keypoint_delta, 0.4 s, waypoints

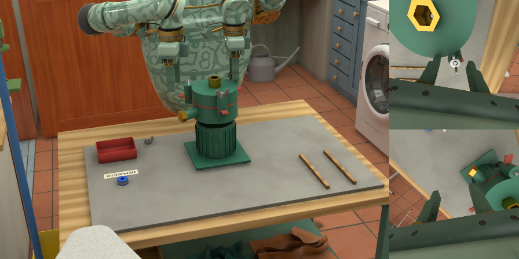R -77 537 1361, 0 100 0, 18 0 98, 54. L 96 577 1523, -1 100 0, -4 0 100, 48. Base. Camera 836, -2 45 89, 100 4 0

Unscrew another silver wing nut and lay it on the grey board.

R500500500 L499501499521499499480499504 B500500500
